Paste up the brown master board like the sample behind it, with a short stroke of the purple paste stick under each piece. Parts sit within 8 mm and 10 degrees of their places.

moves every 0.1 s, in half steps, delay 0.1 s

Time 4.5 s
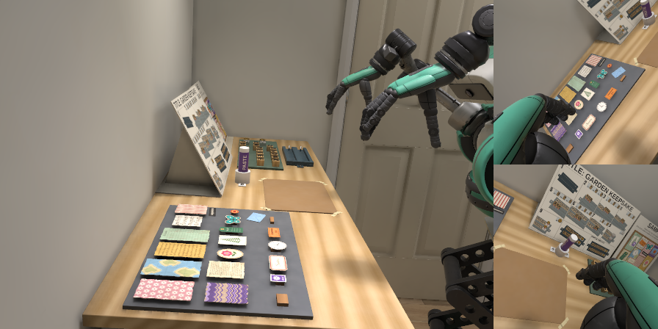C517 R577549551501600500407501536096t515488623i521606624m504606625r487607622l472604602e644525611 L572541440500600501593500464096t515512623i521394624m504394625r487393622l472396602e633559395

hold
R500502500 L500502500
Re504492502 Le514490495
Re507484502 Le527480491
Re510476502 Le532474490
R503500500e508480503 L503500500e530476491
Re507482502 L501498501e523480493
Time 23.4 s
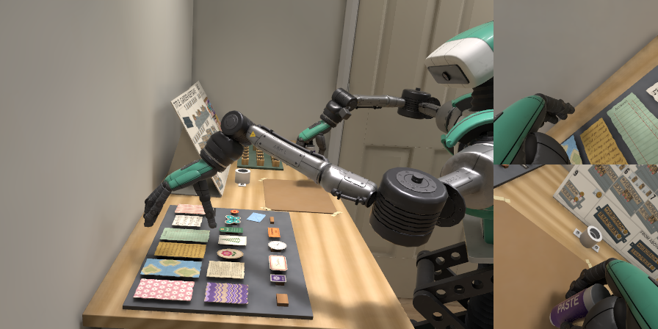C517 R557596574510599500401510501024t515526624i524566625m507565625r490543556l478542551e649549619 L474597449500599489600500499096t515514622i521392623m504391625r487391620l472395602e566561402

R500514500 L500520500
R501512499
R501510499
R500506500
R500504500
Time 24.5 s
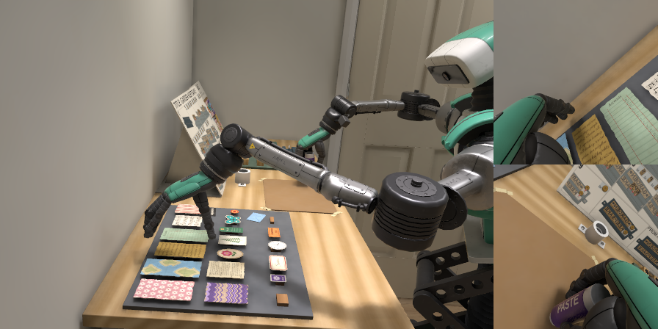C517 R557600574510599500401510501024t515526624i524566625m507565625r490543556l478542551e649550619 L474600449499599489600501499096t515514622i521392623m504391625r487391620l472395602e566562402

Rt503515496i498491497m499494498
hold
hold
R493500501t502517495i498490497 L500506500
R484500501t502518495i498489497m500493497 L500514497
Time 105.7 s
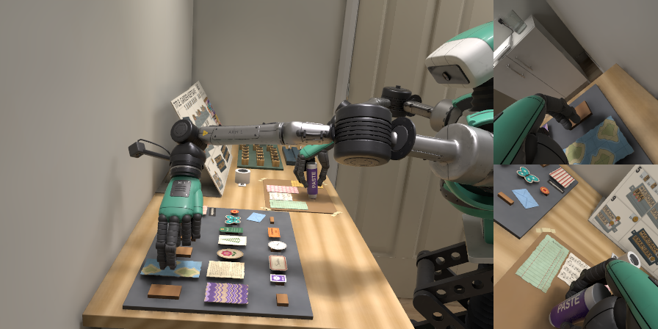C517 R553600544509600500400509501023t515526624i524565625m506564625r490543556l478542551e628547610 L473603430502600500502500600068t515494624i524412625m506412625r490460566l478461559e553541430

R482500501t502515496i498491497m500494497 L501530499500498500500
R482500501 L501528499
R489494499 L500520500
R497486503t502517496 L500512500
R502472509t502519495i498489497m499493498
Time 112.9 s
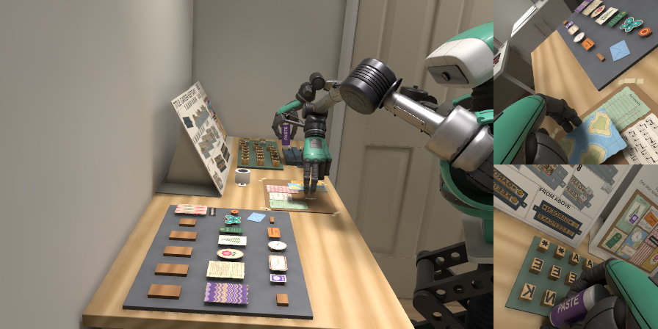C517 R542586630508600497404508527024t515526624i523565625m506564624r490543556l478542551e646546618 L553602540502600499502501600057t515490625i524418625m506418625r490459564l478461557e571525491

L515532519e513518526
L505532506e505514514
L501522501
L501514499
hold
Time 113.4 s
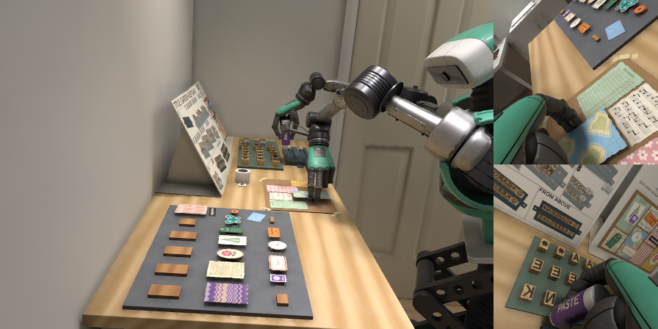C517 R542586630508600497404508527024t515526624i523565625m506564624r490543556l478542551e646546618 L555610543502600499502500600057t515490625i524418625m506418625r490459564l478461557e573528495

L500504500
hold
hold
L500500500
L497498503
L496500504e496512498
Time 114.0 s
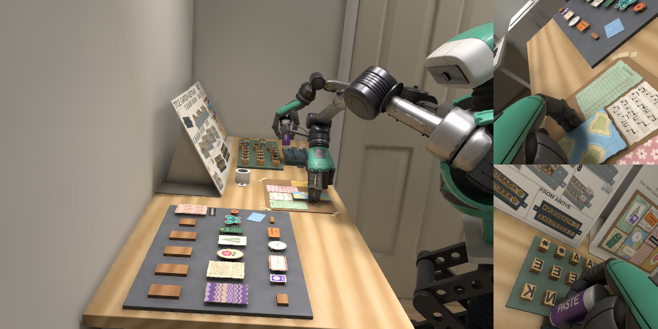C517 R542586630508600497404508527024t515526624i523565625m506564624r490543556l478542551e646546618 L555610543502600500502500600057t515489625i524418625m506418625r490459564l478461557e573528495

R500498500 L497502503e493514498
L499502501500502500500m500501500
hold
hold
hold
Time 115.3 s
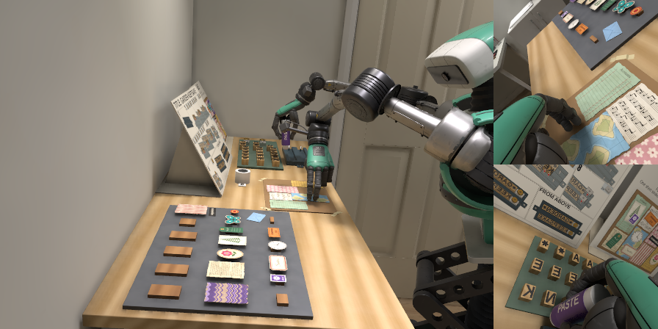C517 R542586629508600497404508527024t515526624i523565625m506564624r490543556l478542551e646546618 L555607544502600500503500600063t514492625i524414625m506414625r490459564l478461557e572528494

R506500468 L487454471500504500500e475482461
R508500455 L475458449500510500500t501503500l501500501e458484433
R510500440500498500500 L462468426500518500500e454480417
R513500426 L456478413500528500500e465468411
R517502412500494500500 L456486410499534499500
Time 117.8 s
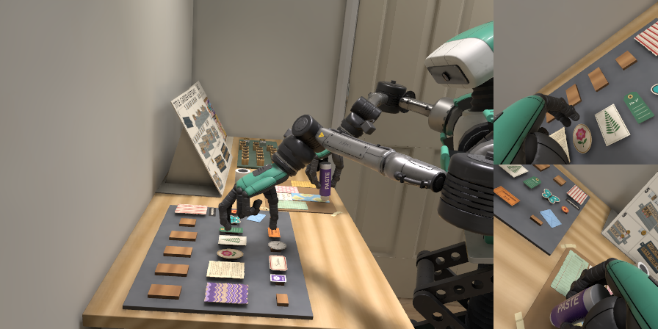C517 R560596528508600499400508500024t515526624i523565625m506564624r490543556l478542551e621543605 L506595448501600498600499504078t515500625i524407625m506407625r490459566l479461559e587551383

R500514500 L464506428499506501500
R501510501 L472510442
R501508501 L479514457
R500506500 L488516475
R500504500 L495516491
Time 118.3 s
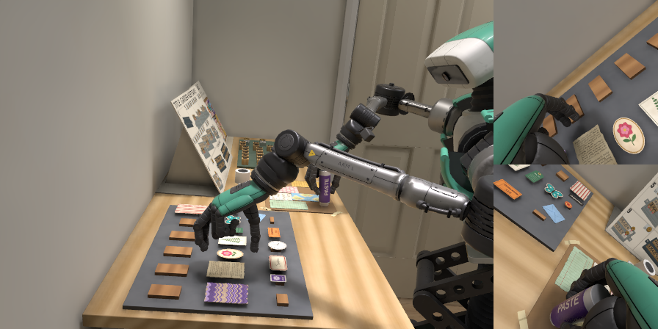C517 R560600528508600499400508500024t515526624i523565625m506564624r490543556l478542551e621545605 L498598432500600498600500499078t515500625i524407625m506407625r490459566l479461559e591554381

hold
Rt501517496i499490497
L501500501
hold
R500502500
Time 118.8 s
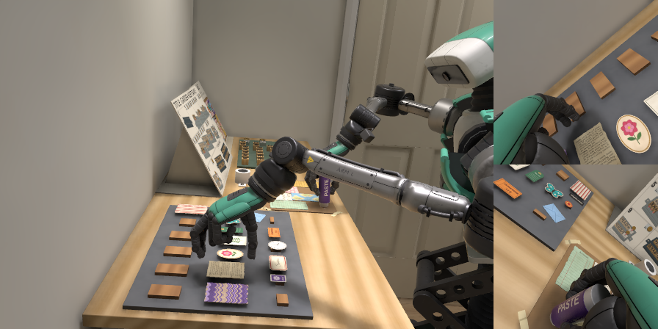C517 R560600528508600499400508500023t514526624i524565625m506564624r490543556l478542551e621545605 L498600431500600498600500499078t515500625i524407625m506407625r490459566l479461559e591554381

R493502501t501515496 L500504500
R484502501 L499512501
R480500499 L499522501
R480500499 L497530503
R482500501 L499530501
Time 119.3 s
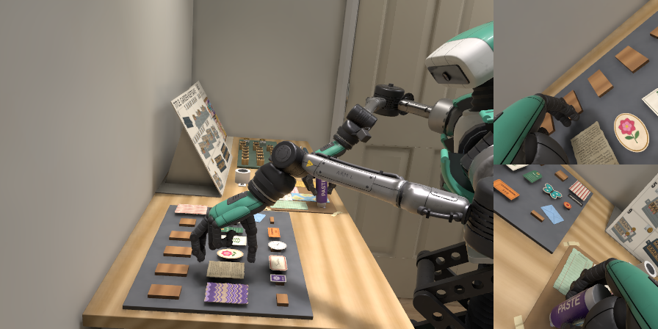C517 R557600528509600499400509500024t514526624i524565625m506564624r490543556l478542551e619545604 L498604432500600497600500499078t515500625i524407625m506407625r490459566l479461559e590554381

R482500501 L500526500
R489494499 L500518500
R497486500 L500512500
R501472507
R503462519 L503502500
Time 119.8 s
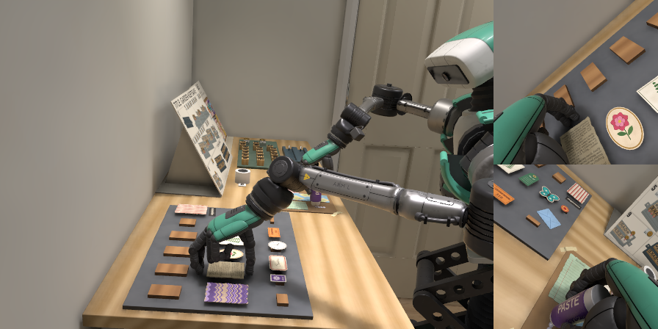C517 R555599529509600499400509500024t514526624i524565625m506564624r490543556l478542551e619544603 L497609432500600497600500499078t515500625i524407625m506407625r490459566l479461559e590555381

R507464537
R509470551
R510478553t503515496 Lt500500499
R508486544
R506492533 Lt500498500i500502500m500502500
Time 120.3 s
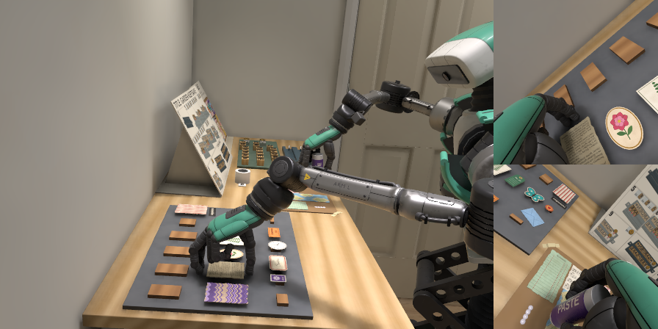C517 R557591540508600499400508500024t514526624i524565625m506564624r490543556l478542551e629542610 L497609432500600497600500499078t515500624i524407625m506406625r490459566l479461559e590555381

R502494520 Lt500492501i500504500m500504500r500500498l500500498
R501498510 L500502500t500500501i500499500m500501500r500501500l500500501
Lt500501500i500498500l500500501
R500500500501500499500 Lm500498500
hold
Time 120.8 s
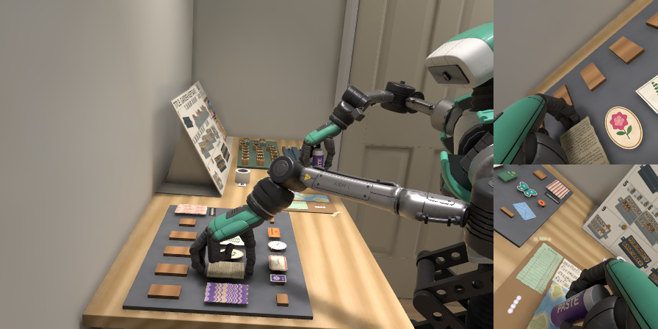C517 R557590544508600499400508500024t515526624i524565625m506564624r490543556l478542551e631543611 L497609432500600498600500499076t515499625i524407626m506408625r491460566l479461560e590555381

hold
Lt500498500i500502500m500503500
L500500500t500495500i500504500m500505500
Li500505500
Lt500495500i500505500m500505500
Lt500495500i500505500m500504500
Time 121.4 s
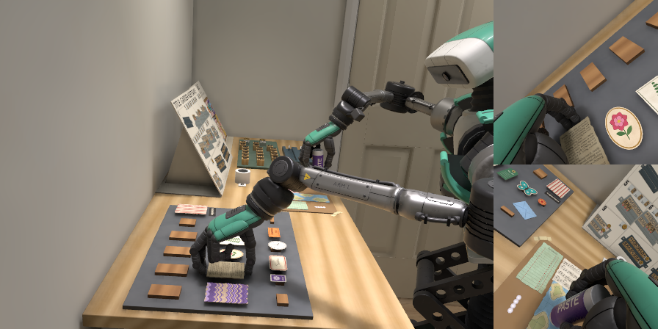C517 R557590544509600500400509500024t515526624i524565625m506564624r490543556l478542551e631542611 L497609432500600497600500499070t515497624i524411625m506412625r491460566l479461560e590555381

Lt500495500
L500498500t500498500i500499500m500501500
Li500499500l500500499
Lr499499499
Li500501500
Ll500500499
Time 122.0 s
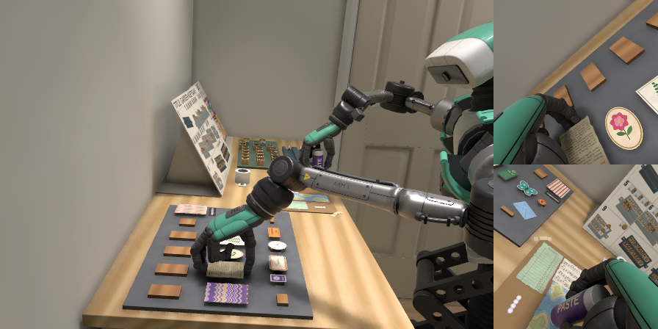C517 R557590543509600500400509500024t515526624i524565625m506564624r490543556l478542551e631542611 L497609432500600497600500499067t515495624i524413625m506413625r490460565l479461559e590555381

hold
L501498499
hold
L500494500
L500492500
L500486500
L500482500
L500476500
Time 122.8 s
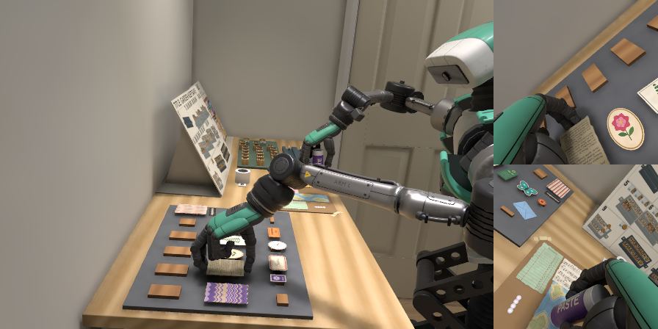C517 R557590543509600500400509500024t515526624i524565625m506564624r490543556l478542551e631542611 L497607432500600498600500499067t515496624i524413625m506413625r490459565l478461558e590555381

L501474499
L501478499
L500484500
hold
hold
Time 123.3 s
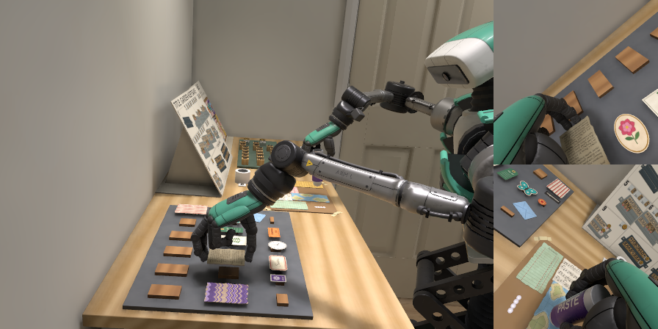C517 R557590543509600500400509500024t515526624i524565625m506564624r490543556l478542551e631542611 L497601432500600498600500499067t515496624i524413625m506413625r490459565l478461558e591554381

hold
R498498507 L503494503
R497498514 L508490509
R492496527 L515488522
R488494538 L521492532
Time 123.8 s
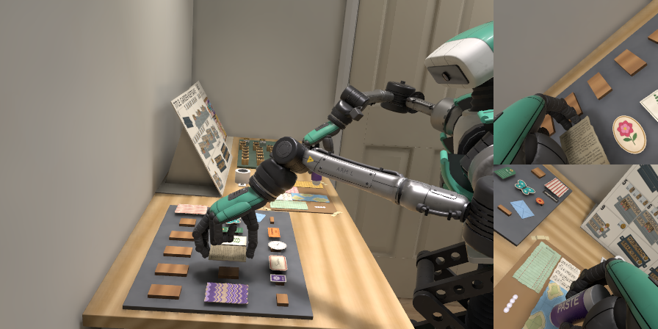C517 R556590547509600500400509500024t515526624i524565625m506564624r490543556l478542551e632543612 L499600434500600498600500499067t515496624i524413625m506413625r490459565l478461558e590554381

R485494552 L530494545
R480492564500502500500 L538496557
R477490575 L545498570
R475490582501502499500 L550498579
R474492581 L556498585
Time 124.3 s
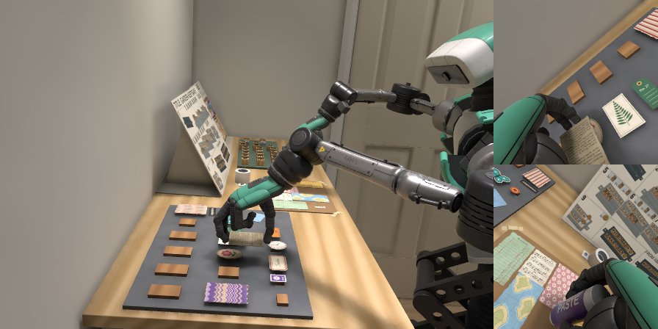C517 R551588562509600499400509501024t515526624i524565625m506564624r490543556l478542551e637544615 L508599448500600498600500499067t515496624i524413625m506413625r490459565l478461558e588552382

R475492574501502501500e517496506 L558500588e462472524
R480492564501502501500 L560500589e455464530
R485492555 L558498588e453460543
R488496543 L560500589e445460550
R488496535 L557500589e443456562
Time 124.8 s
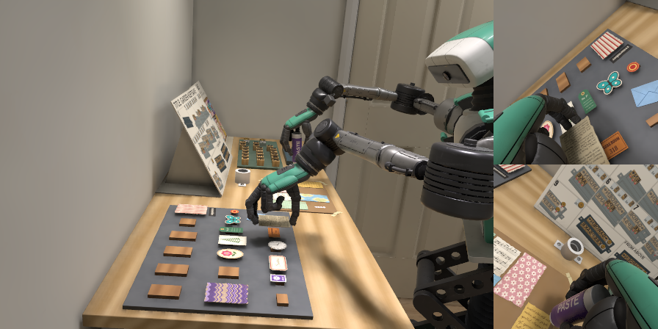C517 R546587581510600500400510502024t515526624i524565625m506564624r490543556l478542551e642544617 L525599474500600497600500499067t515495624i524413625m506413625r490459565l478461558e574542393

R492496524 L557500589e444452572
R497496514 L560500589
R498498507 L560500589
L558498588
L557500589e461470606
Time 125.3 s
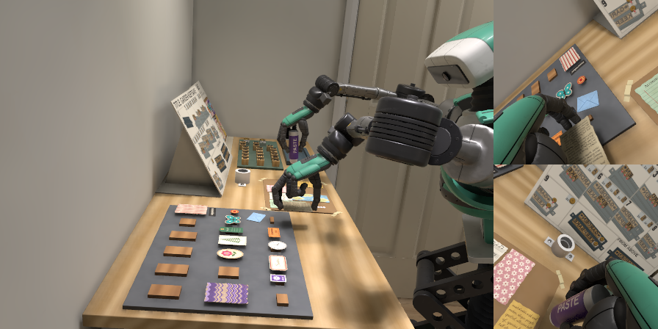C517 R544586585509600500400509502024t515526624i524565625m506564624r490543556l478542551e642545617 L541599499500600497600500500067t515495624i524413625m506413625r490459565l478461558e560532416

L557502586e471472610
L554504580501500501500e478482604
L549506574e484494596
L542510567e490500587
L538516557501500499500e496500576
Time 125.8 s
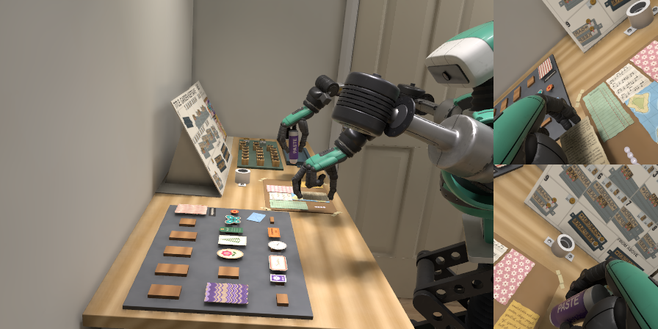C517 R544586585509600500400509503024t515526624i524565625m506564624r490543556l478542551e642544617 L554600520500600497600500500067t515495624i524413625m506413625r490459565l478461558e554528443

L530522545
L524526535
L513528520
L504528507
L501522501
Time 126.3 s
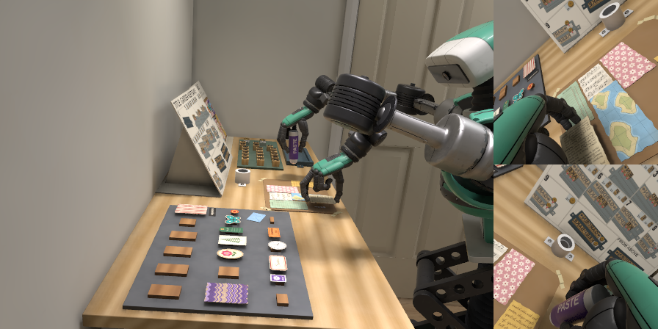C517 R544586585509600500400509503024t515526624i524565625m506564624r490543556l478542551e642544617 L560607528500600498600500500067t515496624i524413625m506413625r490459565l478461558e554530454

L501514499
R501498499 L501506499
hold
L500500500
hold
Li501500500
Lt500499500i500499500
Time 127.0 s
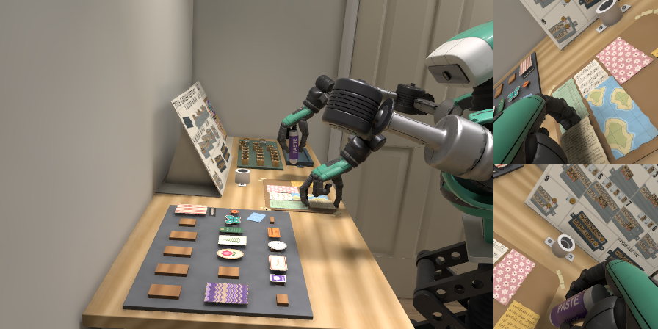C517 R544586584509600500400509503024t515526624i524565625m506564624r490543556l478542551e642544617 L560610528500600498600500500067t515496624i524413625m506413625r490459565l478461558e553532455

L500498500t500501500m500499500
L500496500t500502500i500498500m500498500
L500494500t500503500i500498500m500497500
R496500496 L501488499t500503500i500496500m500496500
R488502490 L501482499t500506500i500493500m500493500r500500501l500500501
R480506481 L500472497t500504500m500494500
R473512473 L496462493
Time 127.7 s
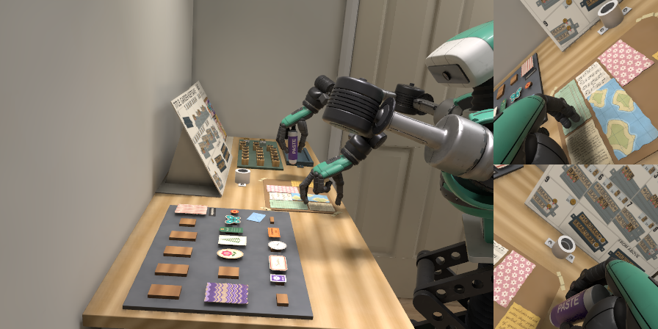C517 R542587583509600500400509503024t515526624i524565625m506564624r490543556l478542551e639544616 L560607528500600498600500500079t514501624i524407626m506407625r490459565l478461559e554530454

R466520469500498500500 L487458477e506474462
R465526467 L477460456l501500500
R474532475500498500500 L468468435
R485534487500498500500 L460476420
R495530494 L455486412
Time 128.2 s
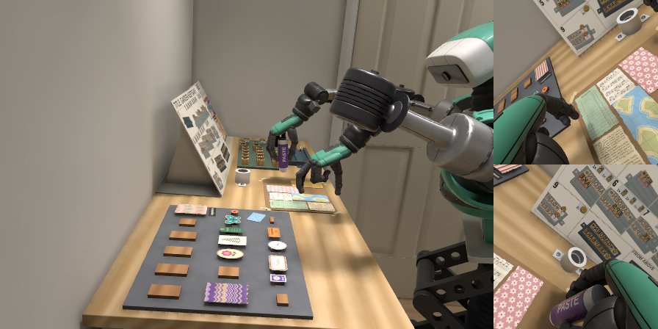C517 R535594576510599500401510501024t515526624i524565625m506564624r490543556l478542551e631547612 L554597517500600498600500500083t514502624i524405625m506405625r490459566l479461559e555527435

R499522499 L453492410e527512387
R500516500 L452496409
R500514500 L453496407
R501510499 L452498406
R501508499 L452500406
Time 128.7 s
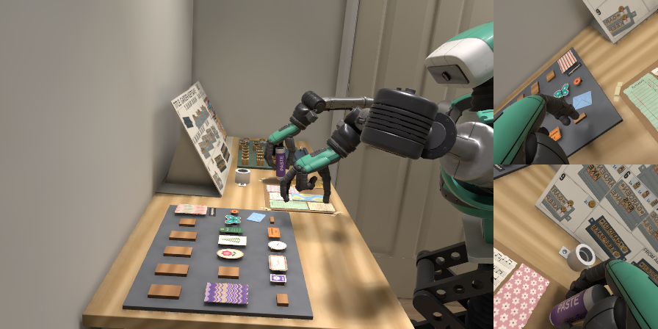C517 R534599576510600500400510501024t515526624i524565625m506564624r490543556l478542551e631549612 L542595495500600499600500500083t514502624i524405625m506405625r490459566l479461559e563532411

R500506500 L451500407
R500504500 L451500407
R501502501 L451498407
L451498407
L452500409
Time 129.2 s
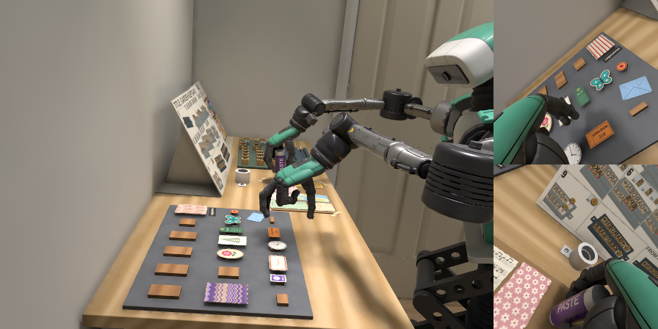C517 R534600576510600500400510501024t515526624i524565625m506564624r490543556l478542551e631549612 L527595467500600499600500500083t514502624i524405625m506405625r490459566l479461559e583549385

L451500407
L451498407499500499500
L451498407e545536484
L452498409e536532486
L452500409
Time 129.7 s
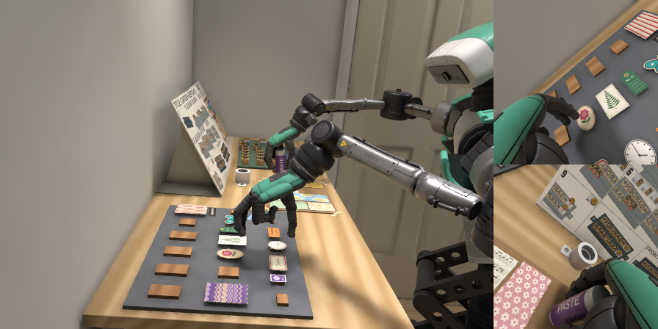C517 R534600576510600500400510501024t515526624i524565625m506564624r490543556l478542551e631549612 L514595442501600498600499499083t514502624i524405625m506405625r490459566l479461559e596558379

L453504410
L456504416
L460502426
Rt501516496i498490498 L466506436
L473510449
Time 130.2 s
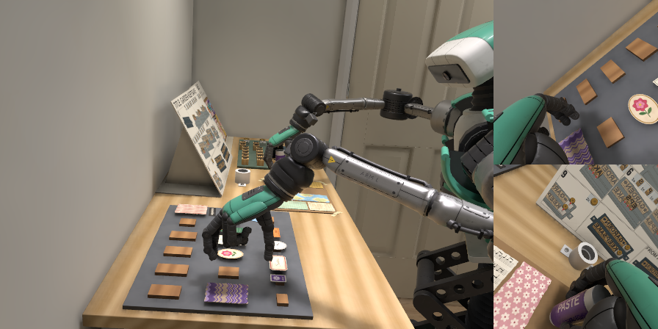C517 R534600576510600500400510501024t515526624i524565625m506564624r490543556l478542551e631549612 L502596419501600498600499500083t514502624i524405625m506404625r490459566l479461559e600560378

L480514464
L490516480
Rt502514497i498491497m501496499 L496514493e503510500
Rt501513497i498492497 L500508500
Rt501512497m500497499
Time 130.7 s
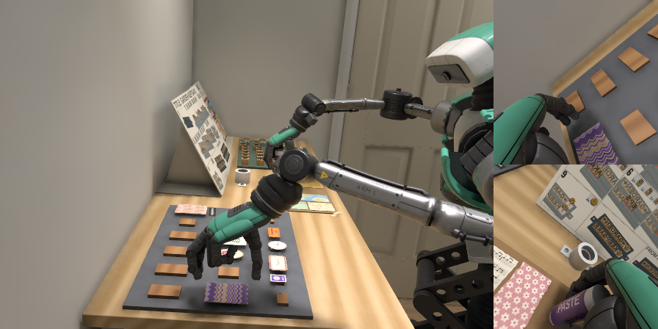C517 R534600576510600500400510501024t515526624i523565625m507564625r490543556l478542551e631549612 L499600412500600498600500500083t514502624i524405625m506404625r490459566l479461559e600561378

Ri499493498m500497499
Rt502514497i499492498m500496499
R499502499t502516496i499491498m500495498 L500500500
R493502498 L500506500
R486502499 L500512500
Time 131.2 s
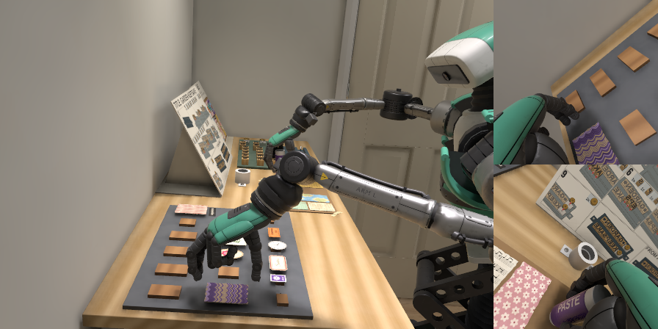C517 R534600575510600500400510501024t515526624i523566625m507564625r490543556l478542551e630549612 L499600412500600498600500500083t514502624i524405625m506404625r490459566l479461559e600561378

R482502501t502515496 L500522500
R479502500 L499530501
R479502500t501513497m500496499 L499530501
R482500501 L500526500
R489494499 L500518500
